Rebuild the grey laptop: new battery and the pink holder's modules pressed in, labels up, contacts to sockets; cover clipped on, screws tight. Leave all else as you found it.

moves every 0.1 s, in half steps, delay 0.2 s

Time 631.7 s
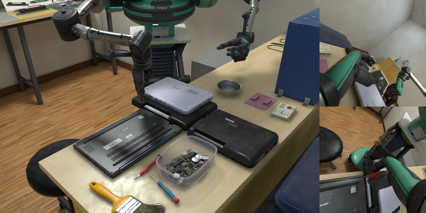C531 R480623481508599488483513598010t515533624i523558625m506557625r490543556l478542551e417568509 L558595508410500456456500590042t515482624i523425626m506425625r490460566l479461560e615562624

hold
hold
R500500503
hold
hold
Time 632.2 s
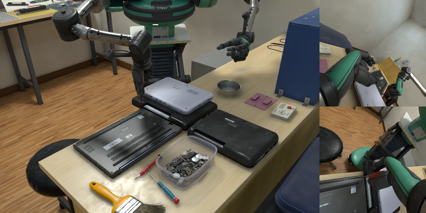C531 R480624481508599488483513598010t515533624i523558625m506557625r490543556l478542551e416568509 L558595509410500456456500590042t515482624i523425626m506425625r490460566l479461560e615562624

Rt502517494i499491497
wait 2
R500500500500508500500
R500502500500520500500
R500504500500536500500
R500504500500550500500
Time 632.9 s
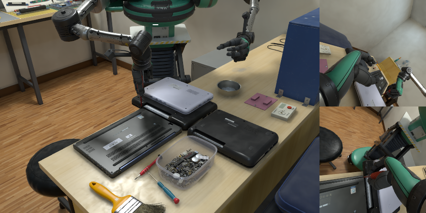C531 R480624481508599488485513598010t515533624i524558625m507557625r490543556l478542551e416568509 L558595508410500456456500590042t515482624i523425626m506425625r490460566l479461560e615562624

R500504500500564500500
R501504498500580500500
R501504498500588500500
R500504500500588500500
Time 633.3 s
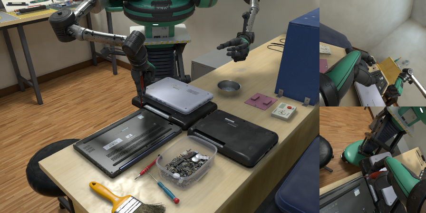C531 R480624481503599485519514597010t515533624i524558625m507557625r490543556l478542551e412569512 L558595509410500456456500590042t515482624i523425626m506425625r490460566l479461560e615562624

R500504500501578498500
R500504500501562498500
R500504500500542500500
R499504502500520500500
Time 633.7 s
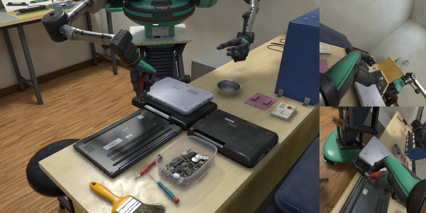C531 R480624481494599486571514569010t515533624i524558625m507557625r490543556l478542551e403571518 L558594509410500456456500590042t515482624i523425626m506425625r490460566l479461560e615562624

hold
hold
R499504502502502501500
R498504499502514501500
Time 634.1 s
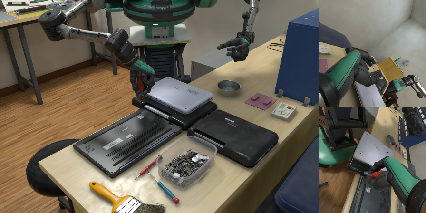C531 R480624481492599487583514554010t515533624i524558625m507557625r490543556l478542551e400571520 L558595509410500456456500590042t515482624i523425626m506425625r490460566l479461560e615562624

R498504499500530500500
R498504499500546500500
R498504499500558500500
R498506496502572501500
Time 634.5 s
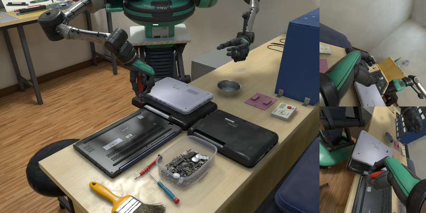C531 R480624481490599489588514545010t515533624i524558625m507557625r490543556l478542551e398571522 L558595509410500456456500590042t515482624i523425626m506425625r490460566l479461560e615562624

R500506497502582501500
R498504499500586500500
R498504499500582500500
R498504499500570500500t503517495
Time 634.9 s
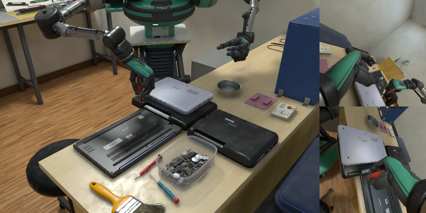C531 R480624480486599495599514498010t515533624i524558625m507557625r490543556l478542551e393570526 L558594509410500456456500590042t515482624i523425626m506425625r490460566l479461560e615562624

R498504499500554500500
R500504500500532500500
hold
hold
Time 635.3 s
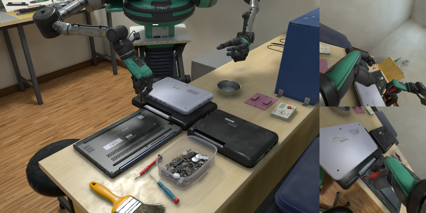C531 R480624480485599502585514450010t516533624i524558625m507557625r490543556l478542551e391571529 L558594509410500456456500590042t515482624i523425626m506425625r490460566l479461560e615562624

hold
R499506502500508500500
R497506500500522500500
R497504497500538500500
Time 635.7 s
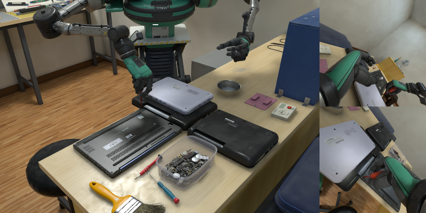C531 R480624480485599503583514445010t516533624i524558625m507557625r490543556l478542551e391571529 L558594509410500456456500590042t515482624i523425626m506425625r490460566l479461560e615562624

R497504497502552501500
R497506497502564501500
R496506499500576500500
R497504500499584502500
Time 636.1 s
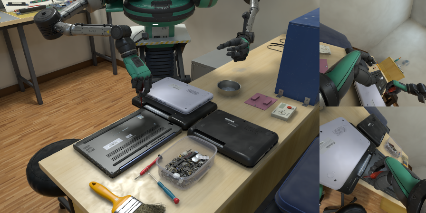C531 R480624480487599507567514427010t516533624i524558625m507557625r490543556l478542551e392572529 L558594509410500456456500590042t515482624i523425626m506425625r490460566l479461560e615562624

R497504500499586502500
R497504500500578500500
R497504500502564501500
R497504500500544503500
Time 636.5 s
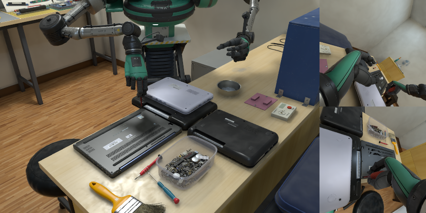C531 R479624480493599513516514402010t516533624i524558625m507557625r490543556l478542551e398578526 L558594509410500456456500590042t515482624i523425626m506425625r490460566l479461560e615562624

R500504500500522503500
hold
hold
R497504500500500500500
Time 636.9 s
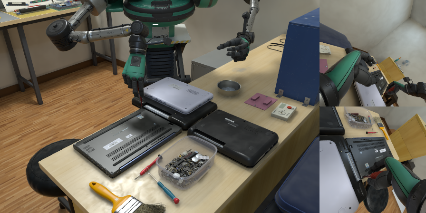C531 R479624480497599515483514402010t516533624i524558625m507557625r490543556l478542551e404582523 L558594509410500456456500590042t515482624i523425626m506425625r490460566l479461560e615562624

hold
hold
R500496500
R500490500500494500500
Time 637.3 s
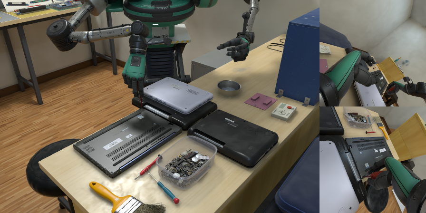C531 R479624480497599515483514403010t516533624i524558625m507557625r490543556l478542551e404582523 L558594509410500456456500590042t515482624i523425626m506425625r490460566l479461560e615562624

R500490500500458500500
R502494501499418502500e452464521
R502498501499398502500
R503498503500392500500
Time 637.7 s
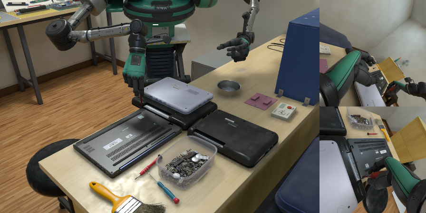C531 R479623480495599515494514401010t516533624i524559625m507557625r490543556l478542551e402581524 L558595508410500456456500590042t515482624i523425626m506425625r490460566l479461560e615562624

R503500503500392500500
R504498501498394499500
R502498501500394497500
R500498503501392498500
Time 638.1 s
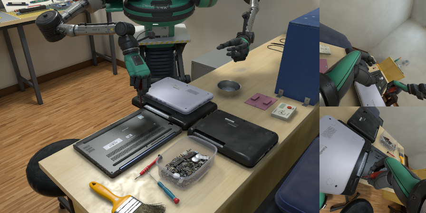C531 R480623481485599507564515424010t516533624i524559625m507557625r490543556l478542551e393573529 L558594509410500456456500590042t515482624i523425626m506425625r490460566l479461560e615562624

R499498502500392497500
R500498503500394497500
R500498503500394500500e533500465
R500498503500392500500
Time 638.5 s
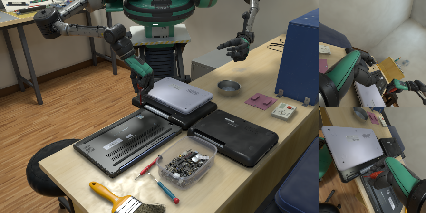C531 R480622481485599495598515491010t516533624i524559625m507557625r490543556l478542551e393571528 L558594509410500456456500590042t515482624i523425626m506425625r490460566l479461560e615562624

R499498502500392500500
R499498502500394500500
R497500500500394500500
R496502502502394501500e558492460
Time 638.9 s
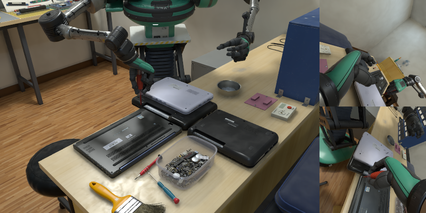C531 R480622481494599485577514562010t516533624i524559625m507557625r490543556l478542551e401572520 L558595508410500456456500590042t515482624i523425626m506425625r490460566l479461560e615562624

R497502500502394501500
R498500499500400503500e549470465
R499500502500436503500
R497498500500476503500
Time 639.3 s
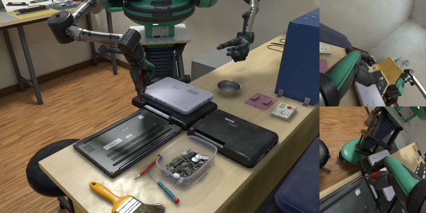C531 R480623481507599485512514598010t516533624i524559625m507557625r490543556l478542551e412571512 L558594508410500456456500590042t515482624i523425626m506425625r490460566l479461560e615562624

R497500500
R500498500500500500500
hold
R500504500
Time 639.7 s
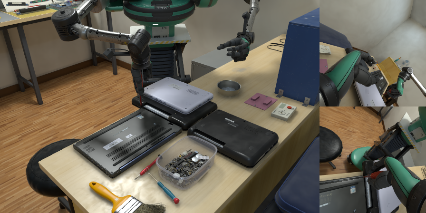C531 R480623481509599488484514598010t516533624i524559625m507557625r490543556l478542551e416568509 L558595509410500456456500590042t515482624i523425626m506425625r490460566l479461560e615562624

R501508498
hold
hold
R500500500
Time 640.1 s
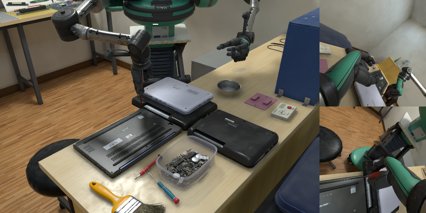C531 R480623481510599488484514598010t516533624i524559625m507557625r490543556l478542551e416568509 L558595508410500456456500590042t515482624i523425626m506425625r490460566l479461560e615562624

hold
R500500500500502500500
R500502500500514500500
R500504500500528500500
R500504500500542500500
R500504500500556500500
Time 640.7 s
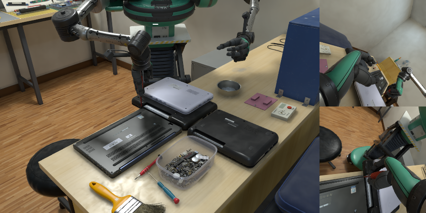C531 R480624481509599487488514598010t516533624i524559625m507557625r490543556l478542551e416568510 L558595509410500456456500590042t515482624i523425626m506425625r490460566l479461560e615562624

R500504500500572500500
R500504500500586500500
R500504500500588500500
R500504500498584499500
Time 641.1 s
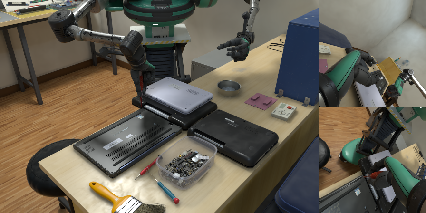C531 R480624481503599485526514595010t516533624i524559625m507557625r490543556l478542551e410570513 L558595509410500456456500590042t515482624i523425626m506425625r490460566l479461560e615562624

R500504500500570497500
R498504499501554498500
R498504499500532500500
R499504502500512500500
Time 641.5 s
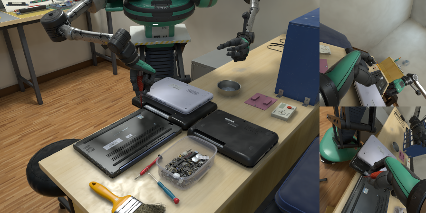C531 R480624481494599485575514565010t516533624i524558625m507557625r490543556l478542551e401571519 L558594509410500456456500590042t515482624i523425626m506425625r490460566l479461560e615562624

hold
hold
R497504500502502501500
R499504502502514501500
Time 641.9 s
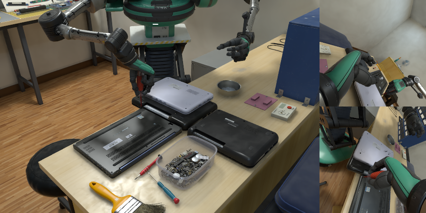C531 R480624481493599486583514554010t516533624i524558625m507557625r490543556l478542551e399571521 L558595509410500456456500590042t515482624i523425626m506425625r490460566l479461560e615562624

R500504500500530500500t503517494m499496499
R498504499500546500500
R498504499500558500500
R498506499500572500500
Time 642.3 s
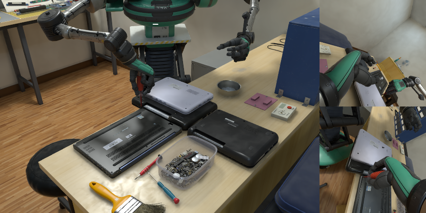C531 R480624481490599487590514541009t516533624i524559625m506557625r490543556l478542551e398571522 L558595509410500456456500590042t515482624i523425626m506425625r490460566l479461560e615562624

R500506497500582500500
R500504497500586500500
R500504497500582500500
R500506497500570500500
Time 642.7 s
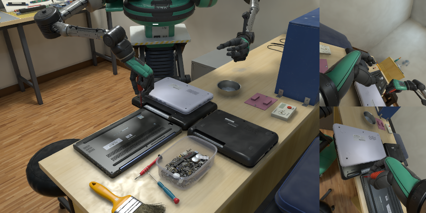C531 R480624481485599494598514490009t516533624i524559625m506556625r490543556l478542551e393571527 L558594509410500456456500590042t515482624i523425626m506425625r490460566l479461560e615562624

R498504499500554500500
R498504499500532500500
hold
hold
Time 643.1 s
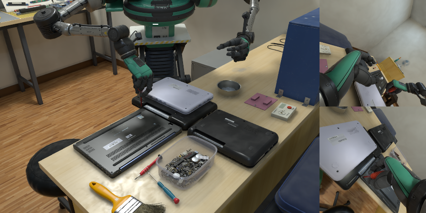C531 R480624480484599501584514448009t516533624i524559625m506556625r490543556l478542551e391571529 L558594509410500456456500590042t515482624i523425626m506425625r490460566l479461560e615562624

hold
R500504500500508500500
R500506500500522500500t502517494m500497499
R498506499500538500500
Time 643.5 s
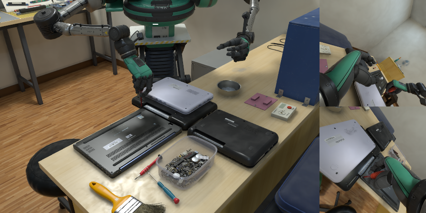C531 R480624480484599502582514445009t516533624i524559625m506556625r490543556l478542551e391572529 L558594509410500456456500590042t515482624i523425626m506425625r490460566l479461560e615562624

R497504500500552500500
R498504499500566500500
R498504499500576500500
R498506499500582500500
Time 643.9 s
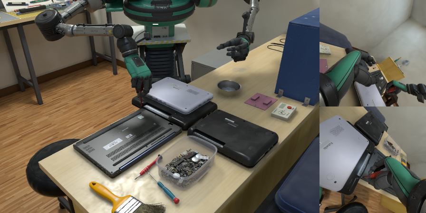C531 R480624480486599506562514423009t516533624i524559625m506556625r490543556l478542551e392573529 L558594509410500456456500590042t515482624i523425626m506425625r490460566l479461560e615562624

R496504499502586501500
R496504499502580501500
R498504499499566502500
R500504500499544502500
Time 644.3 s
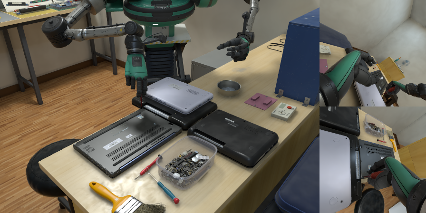C531 R480624480492599514509514401009t516533624i524559625m505557625r490543556l478542551e399579526 L558594509410500456456500590042t515482624i523425626m506425625r490460566l479461560e615562624

hold
R497504500502506501500
hold
hold
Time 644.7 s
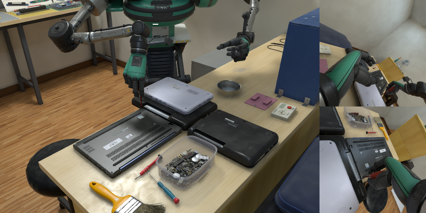C531 R480624480495599515483514402009t516533624i524559625m505556625r490543556l478542551e405583524 L558594509410500456456500590042t515482624i523425626m506425625r490460566l479461560e615562624

R500496500
R499490502500492500500
R502490501500458500500
R502494501500418500500
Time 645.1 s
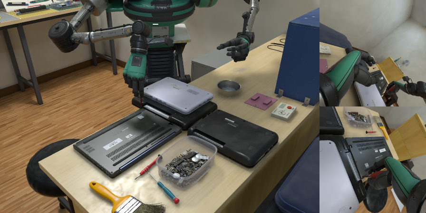C531 R480623480495599515483514402009t516533624i524559625m506557625r490543556l478542551e405583523 L558595509410500456456500590042t515482624i523425626m506425625r490460566l479461560e615562624

R500498503500398500500t501516494i498490496e441458525
R500498503500394500500
R502498504501394498500
R503498503501392498500
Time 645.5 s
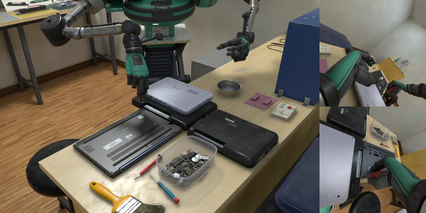C531 R479622481487599511539515409009t516533624i524558625m506557625r490543556l478542551e397578527 L558594509410500456456500590042t515482624i523425626m506425625r490460566l479461560e615562624

R502498501501392498500
R500498503501394498500
R499498502501394498500
R500500503501392498500
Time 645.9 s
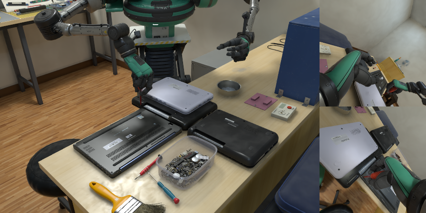C531 R480622481482598499591516463009t516533624i525558625m506557625r490543556l478542551e392572529 L558594509410500456456500590042t515482624i523425626m506425625r490460566l479461560e615562624

R502498501501392498500
R502498501503394500500
R499498502503394500500e551498456
R499500502502392501500
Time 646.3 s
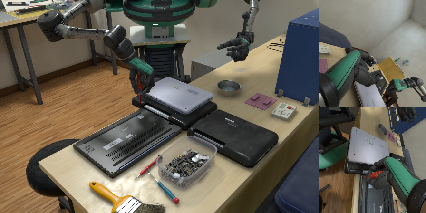C531 R480622481488599488591516538009t516533624i525558625m506557625r490543556l478542551e397573524 L558595508410500456456500590042t515482624i523425626m506425625r490460566l479461560e615562624

R499500502502392501500
R499500502500394503500
R497500500500394503500e553488466
R497500500500400503500e545470467
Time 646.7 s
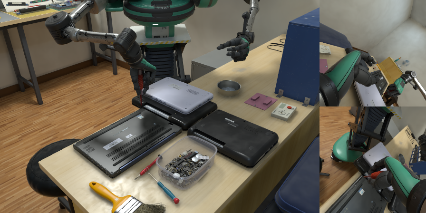C531 R480623481500599484539515591009t516533624i525558625m506557625r490543556l478542551e407572516 L558595508410500456456500590042t515482624i523425626m506425625r490460566l479461560e615562624

R499500502500436503500
hold
hold
R498500499500500500500
